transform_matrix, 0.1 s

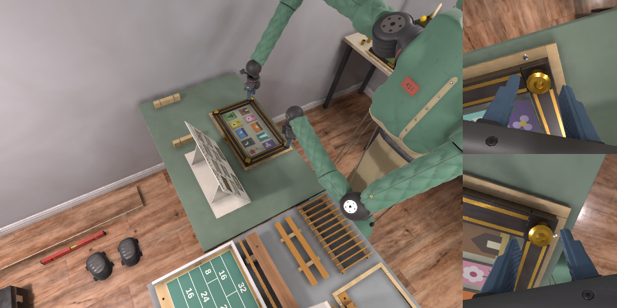R 365 -741 74, 0 0 -100, -87 -50 0, 46. L 367 -345 74, 0 0 -100, 50 87 0, 46. Base. Camera 1063 297 1267, -27 -49 -83, -88 47 1
right matrix: 0.500 -0.866 -0.001 0.365 -0.866 -0.500 0.003 -0.741 -0.003 0.000 -1.000 0.074; gripper: 0.046
left matrix: -0.869 0.495 -0.004 0.367 0.495 0.869 0.001 -0.345 0.004 -0.001 -1.000 0.074; gripper: 0.046
base: 0.000 0.000 0.000

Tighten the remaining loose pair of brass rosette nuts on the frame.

right matrix: 0.500 -0.866 -0.001 0.366 -0.866 -0.500 0.003 -0.741 -0.003 0.000 -1.000 0.074
left matrix: -0.869 0.495 -0.003 0.367 0.495 0.869 0.001 -0.345 0.003 -0.001 -1.000 0.074
base: 0.000 0.000 0.001
